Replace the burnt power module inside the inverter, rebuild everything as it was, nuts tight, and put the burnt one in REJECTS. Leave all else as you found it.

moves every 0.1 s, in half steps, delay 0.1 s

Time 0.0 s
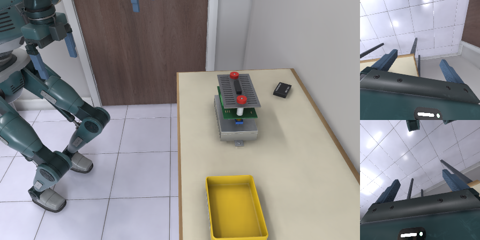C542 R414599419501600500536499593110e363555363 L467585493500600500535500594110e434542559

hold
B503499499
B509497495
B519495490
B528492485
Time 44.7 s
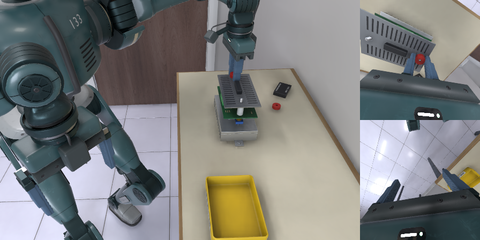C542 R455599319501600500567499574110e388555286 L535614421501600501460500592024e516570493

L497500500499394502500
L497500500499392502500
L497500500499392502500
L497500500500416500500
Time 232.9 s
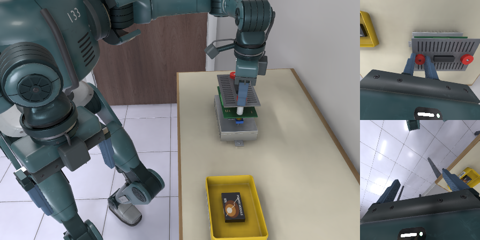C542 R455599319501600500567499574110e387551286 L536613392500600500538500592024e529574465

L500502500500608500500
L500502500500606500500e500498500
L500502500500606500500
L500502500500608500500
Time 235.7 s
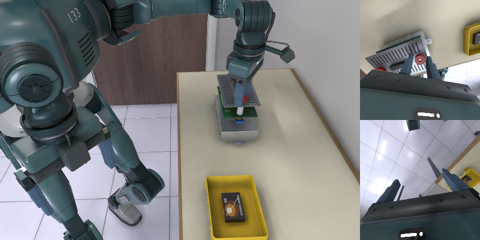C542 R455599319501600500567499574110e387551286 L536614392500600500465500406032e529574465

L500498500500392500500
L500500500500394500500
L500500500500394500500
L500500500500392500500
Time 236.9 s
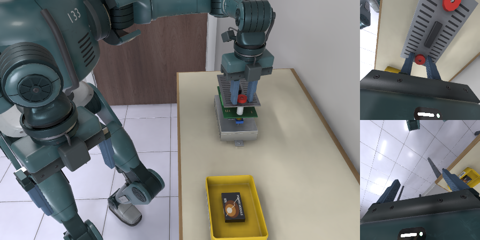C542 R455599319501600500567499574110e387551286 L536613392500600500591500541032e529574466

L500500500500394500500e500496500
L500500500500394500500
L500498500500394500500
L500498500500394500500
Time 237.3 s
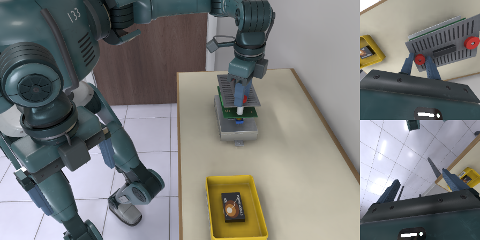C542 R455599319501600500567499574110e387551286 L536613392500600500536500593032e529574465

L500500500499392502500
L500500500499392502500e500494500
L500500500502394501500
L500500500502392501500
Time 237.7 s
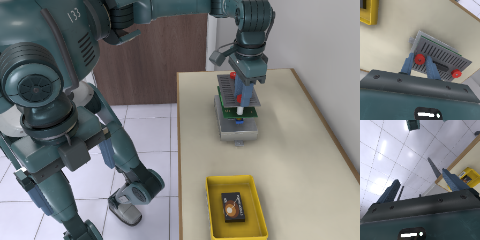C542 R455599319501600500567499574110e387551286 L536613392500600500459500591032e529573465

L500500500500392500500
L500500500500400500500
L500500500500438500500
L500500500500478500500
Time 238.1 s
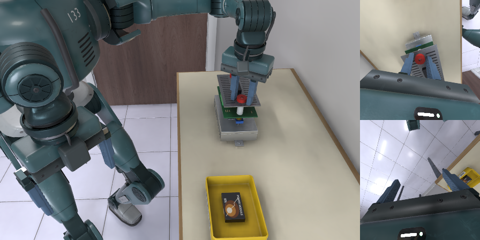C542 R455599319501600500567499574110e387551286 L536613392500600500408500540032e529574465

hold
hold
L500500500500508500468
L500500500500522500500
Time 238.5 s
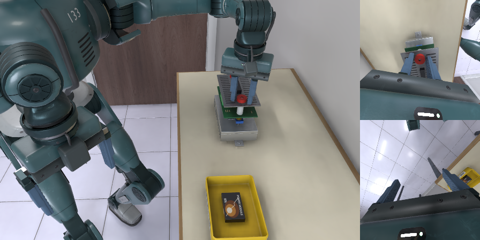C542 R455599319501600500567499574110e387551286 L536613392500600500407500537032e529574465

L500500500500558500500
L500500500500594500500e500494500
L500500500500610500500
L500500500500614500500
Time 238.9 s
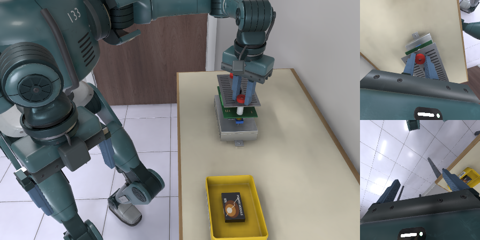C542 R455599319501600500567499574110e387550286 L536613392500600500436500577024e529573465

L500500500500614500500
L500500500500612500500
L499500502500614500500
L499500502498614499500e499498504
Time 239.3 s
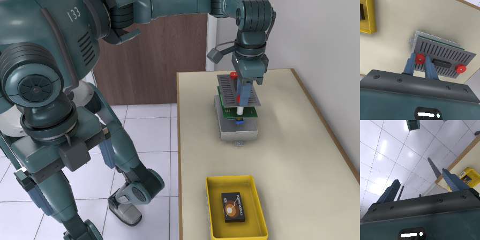C542 R455599319501600500567499574110e387550286 L536613392500600500514500599024e529574465

L499500502500614500500
L499500502500614500500
L499500502500614500500e500496500
L499500502500612500500
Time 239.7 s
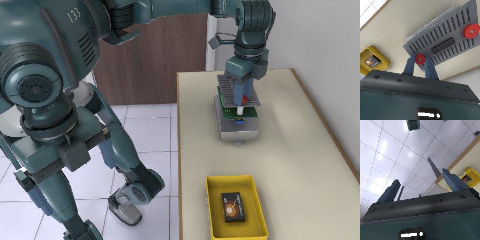C542 R455599319501600500567499574110e387551286 L536613392500600500583500556024e529574465

L499500502500614500500
L499500502500614500500
L499500502500612500500
L499500502501614498500e500498500
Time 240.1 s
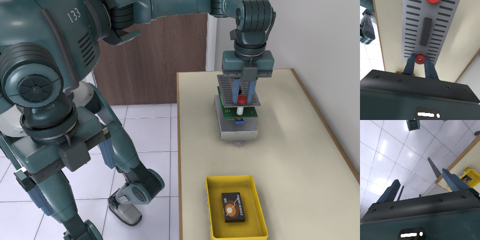C542 R455599319501600500567499574110e387551286 L536613392500600500597500477024e529574465

L499500502501614498500
L500500500498612499500
L500500500500614500500
L500500500500614500500e500494503
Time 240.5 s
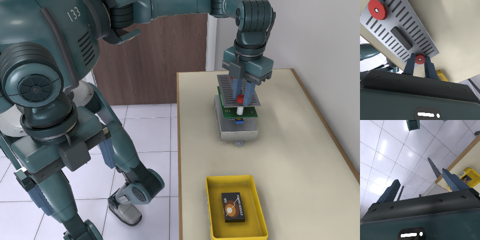C542 R455599319501600500567499574110e387550286 L536613392500600500549500413024e529574465

L500500500498614499500
L500500500498614499500
L500500500498614499500
L500500500500614500500
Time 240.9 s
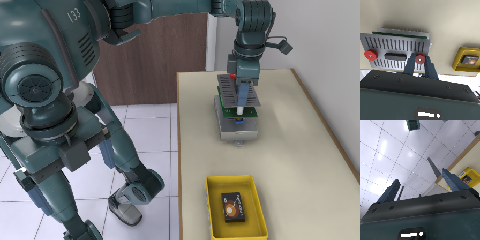C542 R455599319501600500567499574110e387551286 L536613392500600500468500405024e529574465

L500500500500614500500
L500500500500606500500e500496500
L500500500500568500500
hold
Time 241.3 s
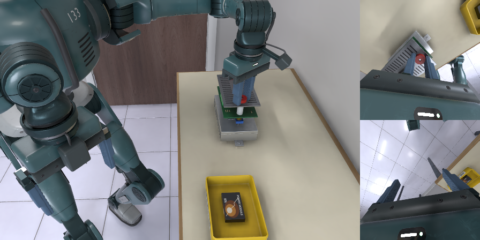C542 R455599319501600500567499574110e387550286 L536613392500600500411500455024e529574465

hold
hold
L500500500500456500510
L500500500500414500508
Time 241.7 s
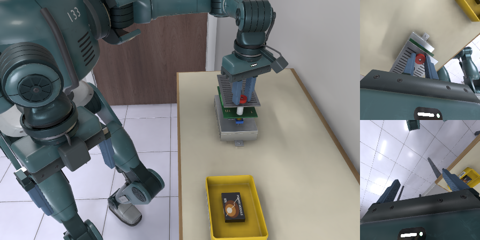C542 R455599319501600500567499574110e387550286 L536613392500600500410500456024e529574465

L500500500500396500500
L500502500500392500500
L500502500500392500500e500496500
L500500500500394500500
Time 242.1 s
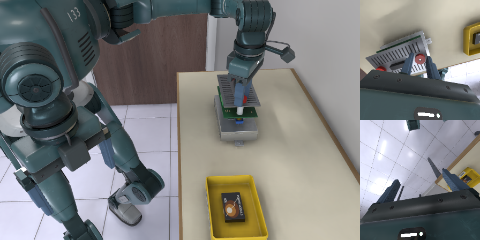C542 R455599319501600500567499574110e387550286 L536614392500600500465500406032e529574465

L500498500500392500500
L500500500500394500500
L500500500500392500500
L500500500500394500500e500496503
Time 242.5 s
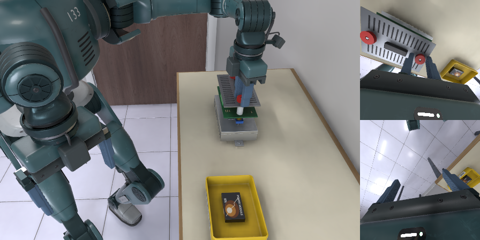C542 R455599319501600500567499574110e387550286 L536613392500600500541500409032e529574465

L500500500499394502500
L500500500499392502500
L500500500502392501500
L500500500502394501500
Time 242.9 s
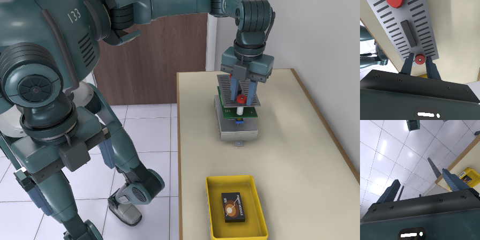C542 R455599319501600500567499574110e387551286 L536613392500600500594500465032e529574465

L500500500500394500500e500496500
L500500500500394500500
L500498500500392500500
L500500500499392502500
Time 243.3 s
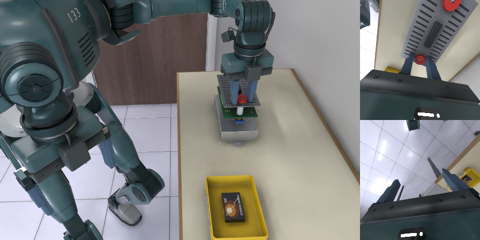C542 R455599319501600500567499574110e387551286 L536613392500600500591500541032e529574465

L500500500499394502500
L500500500500394500500e500496500
L500500500502392501500
L500500500500392500500
